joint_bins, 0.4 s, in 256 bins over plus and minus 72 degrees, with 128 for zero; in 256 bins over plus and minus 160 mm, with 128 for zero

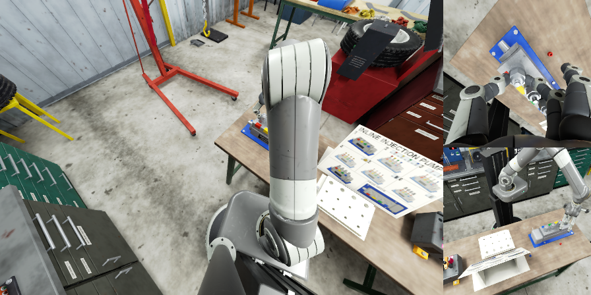R joints -39 36 -32 95 4 66 45, 617 155 181, 0 0 -100, 44 -90 0, 24, tips 0 -24 175, 30 95 176, 0 23 177, -30 103 174. Torso joints 818. Base. Camera 2 180 820, 46 17 -87, 35 -94 0

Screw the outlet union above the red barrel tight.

125 129 124 128 131 129 144 15 128 125 130 128 128 128 128 132 131 128 128 128 128 128 128 128
